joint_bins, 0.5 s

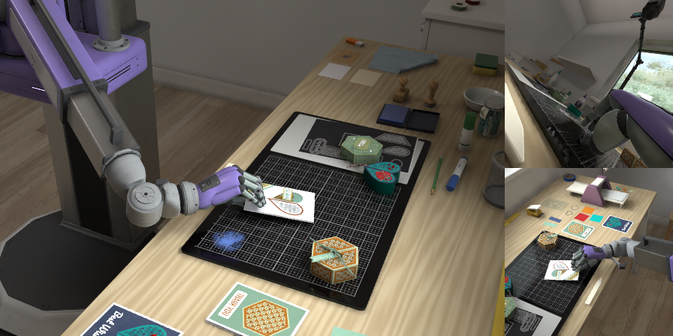R joints -61 67 143 94 -74 -114, 158 651 30, -54 55 -64, -45 46 77, 5, tips 15 36 123, 22 55 121, 4 56 122, -13 54 119, -28 53 107. Torso joints 572. Camera 1092 1069 777, -76 -34 -55, -43 90 2

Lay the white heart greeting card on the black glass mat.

131 135 118 104 125 140 66 128 120 128 127 139 130 128 138 129 128 136 128 128 137 129 128
